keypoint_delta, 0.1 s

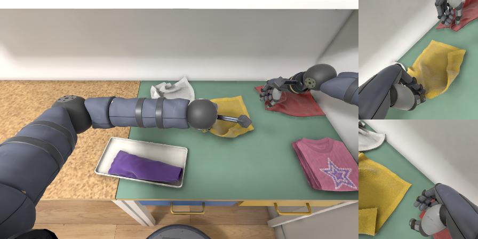R 349 504 484, -5 100 -3, -15 2 99, 26, tips 15 26 125, 21 68 126, 4 67 125, -13 68 122, -27 70 110. L 104 495 361, 6 100 4, -24 5 -97, 0, tips 15 -37 125, 22 -50 125, 4 -50 126, -13 -47 121, -28 -49 109. Base. Head 5 52. Camera 1402, 0 79 62, 100 0 0

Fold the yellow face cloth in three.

R494499489500500495497501504t500500500i500500500m500500500r500500500l500500500 L492499471502499496501500497t502475490i497513495m501507497r500500500l500500500 B500500500
